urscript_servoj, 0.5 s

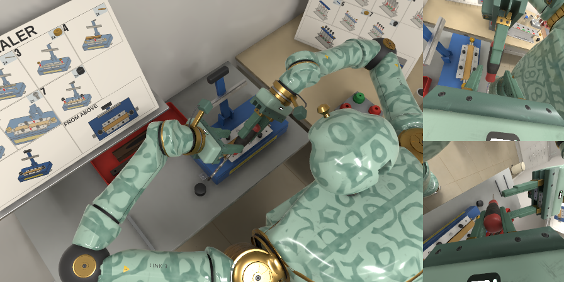R joints 97 35 -68 125 -94 65 -103, 365 37 239, -9 78 -62, 13 62 77, 29. L joints 128 60 -102 128 -54 59 -48, 366 85 250, -12 -77 -62, -99 2 15, 46. Torso joints 266. Base. Camera 1 392 1096, 41 -27 -87, -55 -83 1
servoj([1.6876, 0.6153, -1.1954, 2.1859, -1.6378, 1.1409, -1.7941]) # right
rq_move(189) # right
servoj([2.2375, 1.0486, -1.7729, 2.2254, -0.9502, 1.0218, -0.8434]) # left
rq_move(148) # left
set_torso([0.266])
set_base([0.000, 0.000, 0.0000])

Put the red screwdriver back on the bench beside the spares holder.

servoj([1.6883, 0.6163, -1.1932, 2.1869, -1.6361, 1.1412, -1.7925]) # right
rq_move(254) # right
servoj([2.2129, 0.9660, -1.8150, 2.2624, -0.9848, 0.8704, -0.7457]) # left
set_base([0.000, 0.000, -0.0003])
